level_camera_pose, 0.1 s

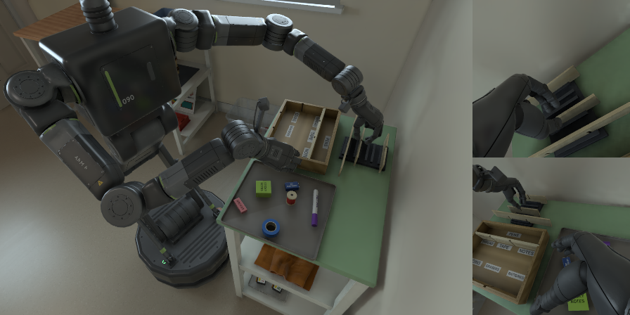R 97 599 569, 6 70 71, 91 26 -33, 96, tips 15 -12 123, 21 106 124, 4 106 125, -13 107 122, -28 104 102. L 408 685 689, 0 100 0, -90 0 44, 15, tips 15 -32 125, 24 -62 126, 7 -61 125, -10 -40 66, -21 -39 59. Base. Camera 1565, -4 74 67, 100 5 0
R524650392506570571591526467096t500500500i500500500m500500500r500500500l500500500 L602671422500600500410500544015t500500500i500500500m500500500r500500500l500500500 B500500500

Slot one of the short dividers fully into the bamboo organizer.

L602672422500600500410500543015t500501500
